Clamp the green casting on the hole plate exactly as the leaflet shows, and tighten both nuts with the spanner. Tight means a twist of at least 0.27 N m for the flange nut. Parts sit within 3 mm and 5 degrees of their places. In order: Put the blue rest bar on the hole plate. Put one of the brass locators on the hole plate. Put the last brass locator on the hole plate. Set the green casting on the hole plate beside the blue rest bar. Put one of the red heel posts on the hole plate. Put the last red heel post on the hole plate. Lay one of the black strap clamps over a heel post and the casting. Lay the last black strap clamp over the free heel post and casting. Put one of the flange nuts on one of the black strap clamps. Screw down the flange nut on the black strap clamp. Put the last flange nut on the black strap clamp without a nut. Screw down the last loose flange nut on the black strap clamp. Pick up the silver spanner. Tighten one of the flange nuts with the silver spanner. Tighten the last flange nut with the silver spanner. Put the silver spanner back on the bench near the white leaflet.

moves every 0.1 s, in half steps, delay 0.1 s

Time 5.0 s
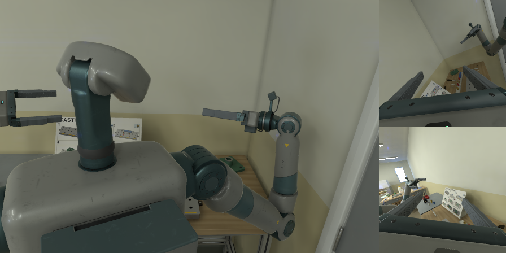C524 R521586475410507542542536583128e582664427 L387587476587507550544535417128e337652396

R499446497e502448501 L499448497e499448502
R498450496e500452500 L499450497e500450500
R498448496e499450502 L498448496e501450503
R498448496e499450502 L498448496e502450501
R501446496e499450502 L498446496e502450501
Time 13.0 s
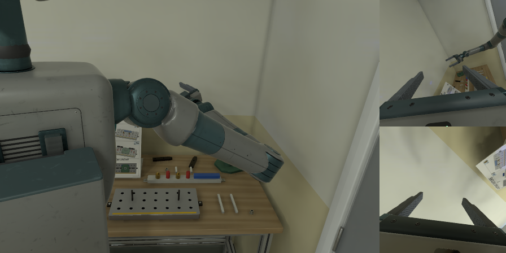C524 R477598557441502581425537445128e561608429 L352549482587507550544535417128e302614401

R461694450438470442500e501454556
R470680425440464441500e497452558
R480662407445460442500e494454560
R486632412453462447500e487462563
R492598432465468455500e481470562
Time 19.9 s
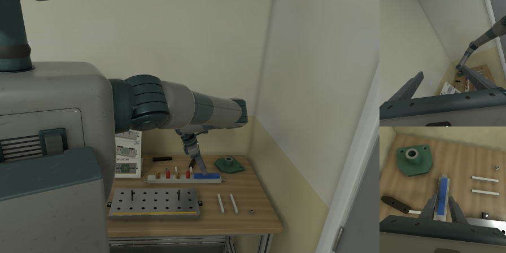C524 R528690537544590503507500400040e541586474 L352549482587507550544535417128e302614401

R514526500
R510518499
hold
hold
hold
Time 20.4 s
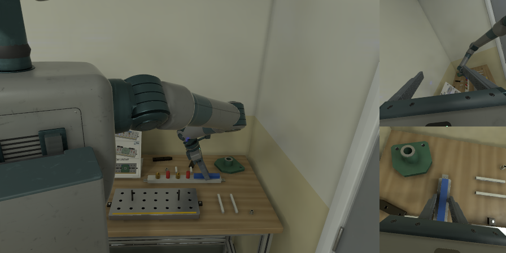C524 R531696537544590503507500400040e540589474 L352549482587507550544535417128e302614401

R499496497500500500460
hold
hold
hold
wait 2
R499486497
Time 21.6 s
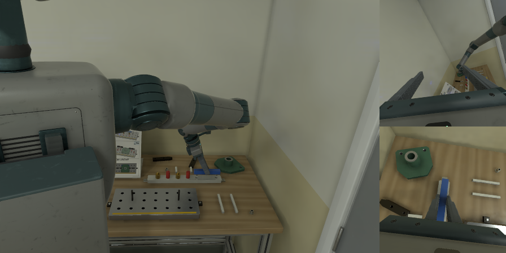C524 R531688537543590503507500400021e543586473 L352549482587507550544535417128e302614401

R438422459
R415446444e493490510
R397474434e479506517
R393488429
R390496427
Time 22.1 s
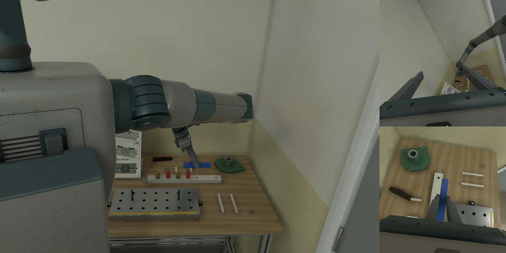C524 R515675527544590504507501400021e545580473 L352549482587507550544535417128e302614401

R390498427
R392500428
R392498428
R392502428
R393506429
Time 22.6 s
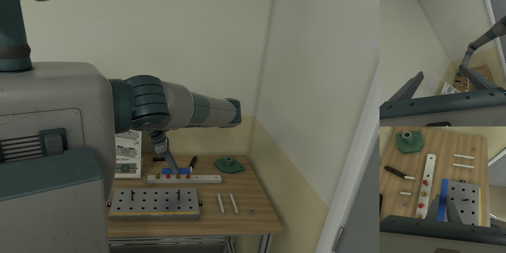C524 R490675512543590503507500400021e537587477 L352549482587507550544535417128e302614401

R405522437e429546525
R422538448
R448548466
R473548480
R491538492
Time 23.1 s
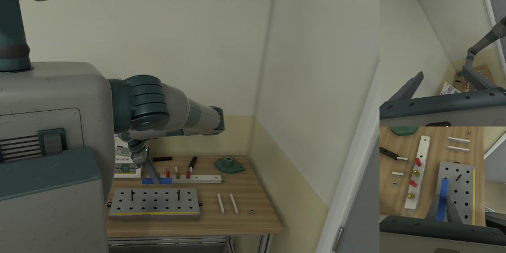C524 R472683501544590503507500400021e523598481 L352549482587507550544535417128e302614401

R498526496
R499514497
hold
hold
hold
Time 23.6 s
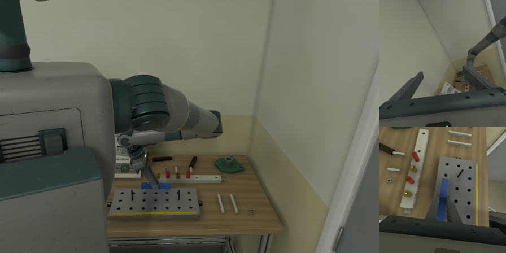C524 R471688500543590503507500400021e521601481 L352549482587507550544535417128e302614401

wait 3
R499498497
R501502496
R501506496
R502508494
R499510494501498498500
R499512494
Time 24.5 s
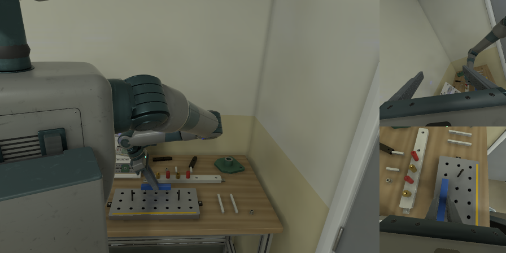C524 R472689500543590503507500400021e521602481 L352549482587507550544535417128e302614401

R499514494
R499516497
R499516497
R499514497
R499508497
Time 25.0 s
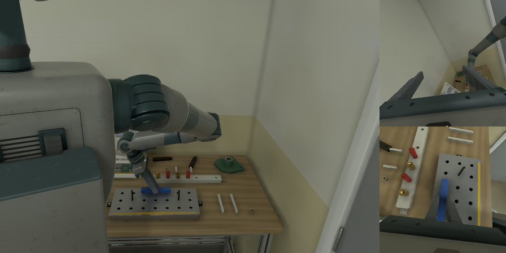C524 R471694499544590503508500400021e520604480 L352549482587507550544535417128e302614401

hold
R501500498
hold
hold
R501500498500500500515
R501500498500500500511
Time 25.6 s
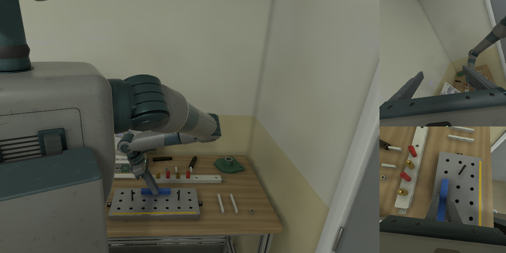C524 R471694499544590503508500400021e520604480 L352549482587507550544535417128e302614401

hold
hold
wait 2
R499486497
R500472500
R505446511500488500500
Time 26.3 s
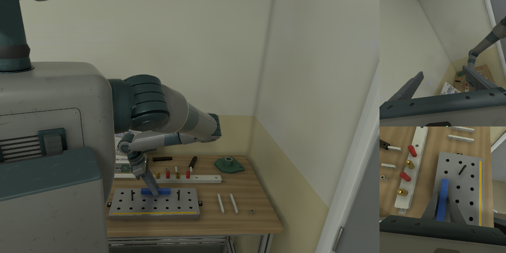C524 R472694499544590503508500400032e520604480 L352549482587507550544535417128e302614401

R515430524501476498504
R531432551501466498500
R547448574500462500506
R556468592500460500500
R560484597500458500500
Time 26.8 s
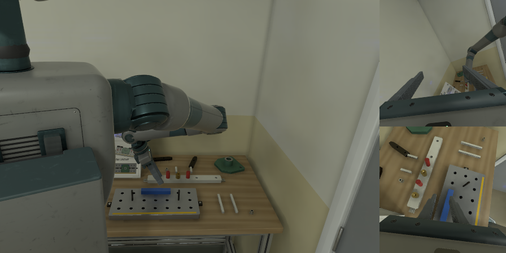C524 R476682508543590512526500403042e526595481 L352549482587507550544535417128e302614401

R559492596500460500500
R554498589500462500500
R540508567503472499500
R526520541503482499500
R511526517
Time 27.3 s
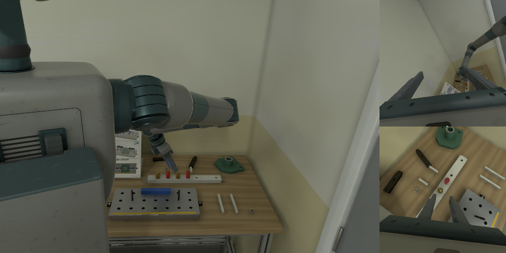C524 R489681528538590523553499415042e535587479 L352549482587507550544535417128e302614401

R504524505502496501500
R498514499
hold
hold
hold
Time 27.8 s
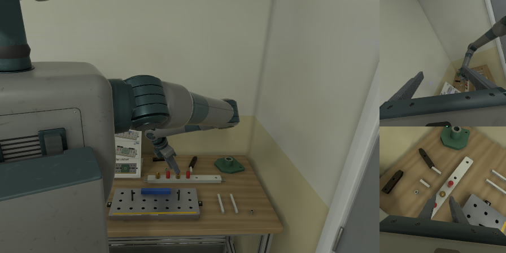C524 R491686531536590525556500417042e535589478 L352549482587507550544535417128e302614401

R503504499
R505514503
R512528508498500499500e487508506
R513536509
R515534510
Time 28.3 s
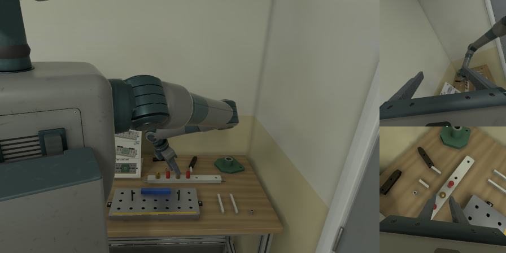C524 R492690533537590524556499417042e533590479 L352549482587507550544535417128e302614401

R513530506
R508520503
R506514502
hold
hold
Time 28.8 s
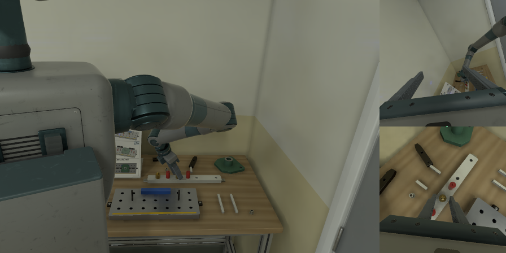C524 R495695534537590524556499417042e533592478 L352549482587507550544535417128e302614401

hold
R499498497500500500460
R499498497500500500460
R499498497500500500476
hold
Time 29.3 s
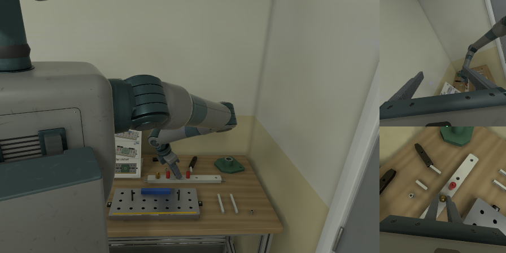C524 R495696534537590524556499417023e532592478 L352549482587507550544535417128e302614401

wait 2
R499488497
R499476497
R501452496
R498432489
R495416468
R491412441
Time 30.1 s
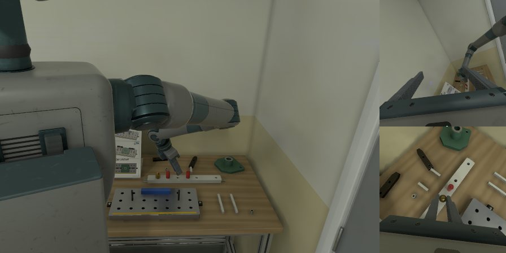C524 R495687533536590524556500417023e535589478 L352549482587507550544535417128e302614401

R486426412
R482446392
R481470380
R482486375
R482496371
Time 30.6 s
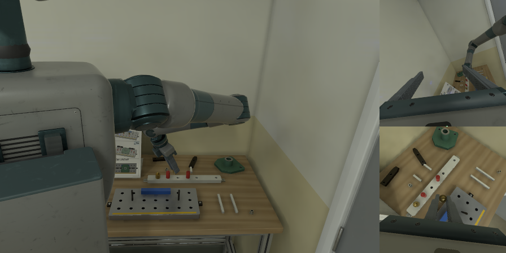C524 R491674512536590525556500417023e543583474 L352549482587507550544535417128e302614401

R482500371e498516496
R482508371
R481516377
R484536394
R489552416
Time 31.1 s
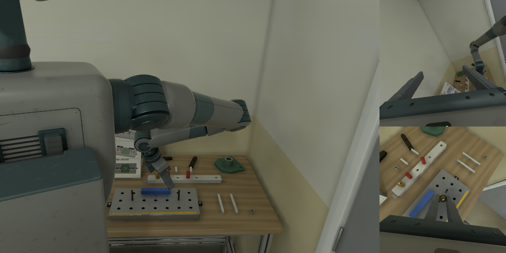C524 R486677482536590525556500417023e542590472 L352549482587507550544535417128e302614401

R492558447
R497552472500500500500
R498540489
R499526494
R499514497
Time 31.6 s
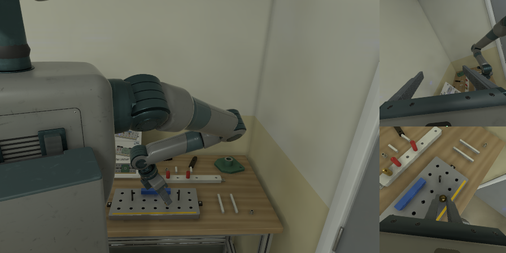C524 R485688476537590524556499417023e539597471 L352549482587507550544535417128e302614401

R499504497
hold
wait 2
R499502497
R499508497
R499514497
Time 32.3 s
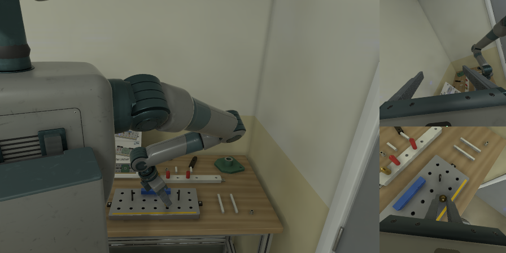C524 R485689476536590524556500417023e539598470 L352549482587507550544535417128e302614401

R499516497502500501500
R501518498
R499518497
hold
hold
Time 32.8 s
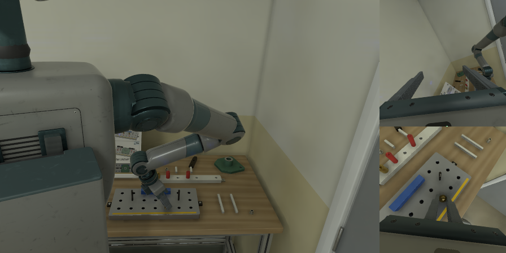C524 R485694476536590525556500417023e538600470 L352549482587507550544535417128e302614401

hold
R499502497500500500515
R499502497500500500511
hold
hold
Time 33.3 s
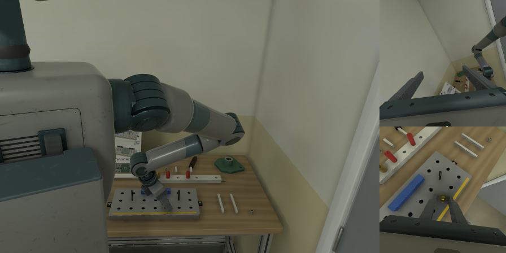C524 R485694475536590525556500417038e538600470 L352549482587507550544535417128e302614401

hold
hold
R498482499
R498464503500498500500
R488444526500494500500
R479436553500490500504
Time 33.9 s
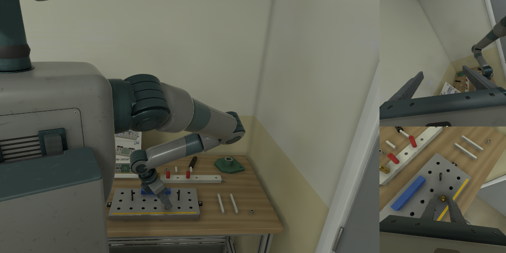C524 R485691476536590525557500418034e538599470 L352549482587507550544535417128e302614401

R466448588500486500500
R459470609500484500503
R454488621500482500500e461484537
R452494624500482500500
R452496624502482501500
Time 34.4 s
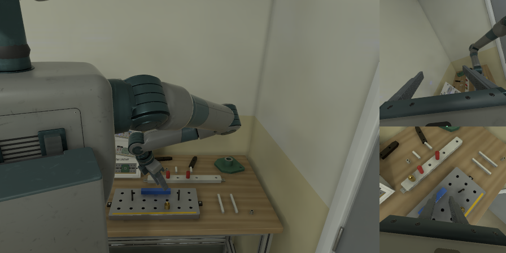C524 R477683498533590528566500425041e535593476 L352549482587507550544535417128e302614401

R453496622502484501500
R458498611502484501500
R462502597502486501504
R473510571503490499500
R480514544503492499497
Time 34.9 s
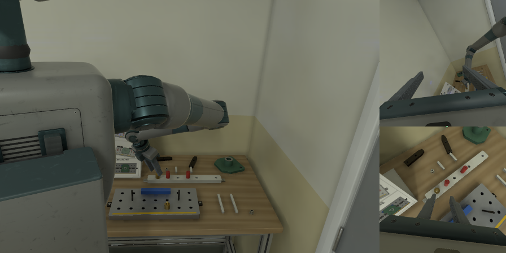C524 R468683524529590532574499433045e526592483 L352549482587507550544535417128e302614401

R490512519
R497504505502498501500
hold
hold
hold
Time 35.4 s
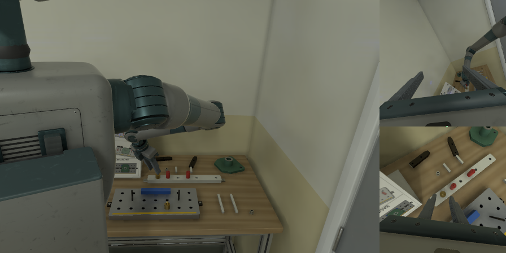C524 R466685528529590533576500435042e523593484 L352549482587507550544535417128e302614401

hold
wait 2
R502506501
R505516503
R509528508
R514536512
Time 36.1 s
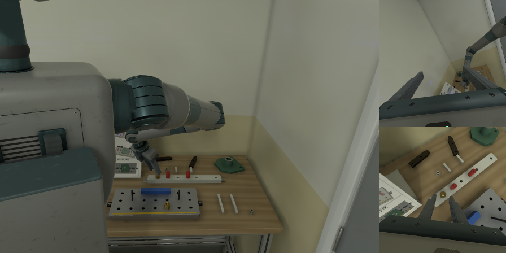C524 R467688529529590533576500435042e523594483 L352549482587507550544535417128e302614401

R513536513
R511530509
R507522504
R505514503
R502508501
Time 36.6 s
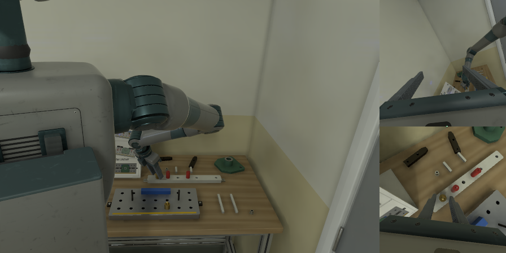C524 R470695532529590533576500435042e522596483 L352549482587507550544535417128e302614401

hold
hold
hold
R499496497500500500460
R499496497500500500460
R501496498500500500460
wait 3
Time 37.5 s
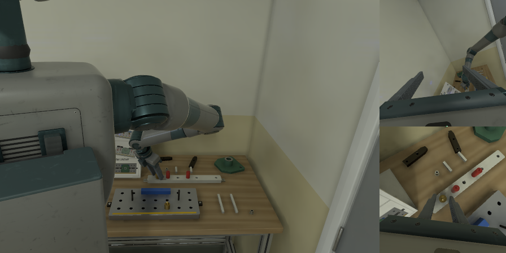C524 R470696532529590533576500435042e522597483 L352549482587507550544535417128e302614401

R499498497500500500490
R499498497500500500490
R499498497500500500490
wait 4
R499488497
R499476497
R498456496e507476507
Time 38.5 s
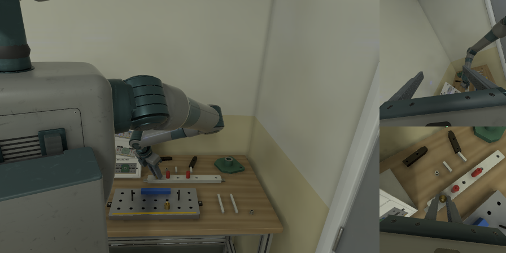C524 R470695532528590533576500435023e522597483 L352549482587507550544535417128e302614401

R498440489
R496426466
R492422440
R489436411
R485458392
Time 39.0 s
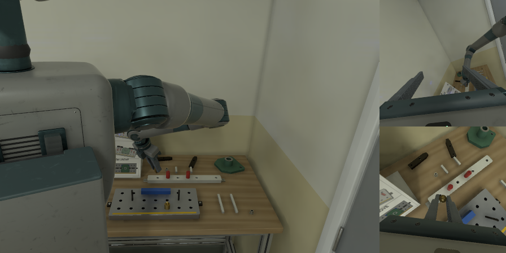C524 R469681525528590534576501435023e526591483 L352549482587507550544535417128e302614401

R483480381
R482492378
R483498376
R483500376
R482502375e471540497
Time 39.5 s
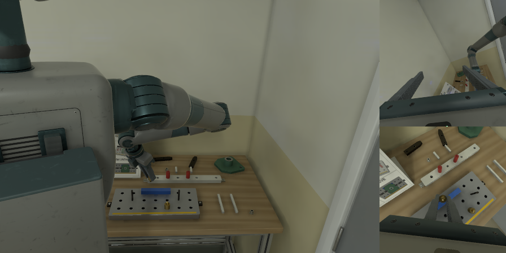C524 R465677499528590534576501435023e528593481 L352549482587507550544535417128e302614401

R481508380
R484522394
R488538413
R491546444
R495546471
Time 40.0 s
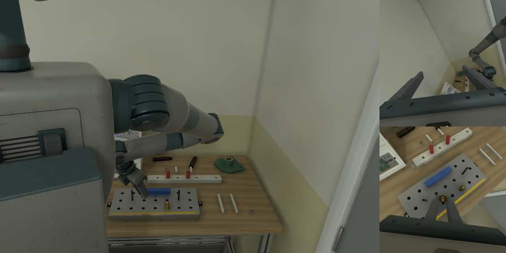C524 R461684475528590533576500435023e520606478 L352549482587507550544535417128e302614401

R501538488
R501526496
R499512497
hold
hold
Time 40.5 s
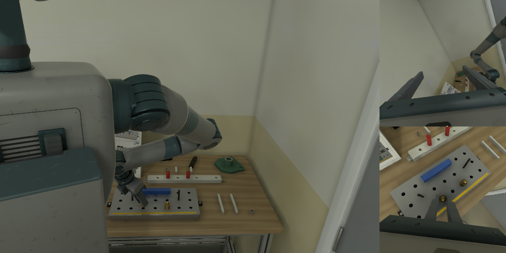C524 R460690474528590533576500435023e519609477 L352549482587507550544535417128e302614401

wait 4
R501498498
hold
hold
R501502498
R501508498
R501514498
R499518497
R499518497
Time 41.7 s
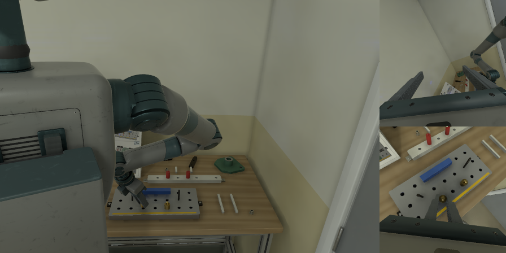C524 R461691474529590533576500435023e520609476 L352549482587507550544535417128e302614401

R501518498
hold
hold
hold
hold
